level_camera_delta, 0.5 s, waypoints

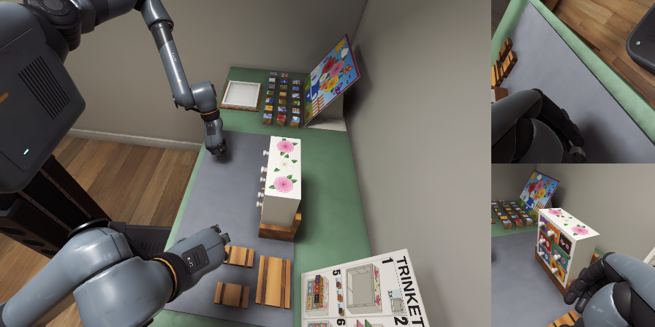R -85 478 182, -19 91 38, 89 0 45, 25, tips 17 26 123, 25 68 124, 6 68 124, -13 40 66. L -84 666 620, 33 91 25, 4 -28 96, 6, tips 17 -35 123, 24 -58 125, 6 -57 124, -13 -42 56. Base. Camera 719, 1 77 64, 100 -2 0

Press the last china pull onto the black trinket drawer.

R500500500500500500501t500499500i500501500m500500500r500500500 L567460398517530445494t504469486i499518492m500515492r500500501 B500500500
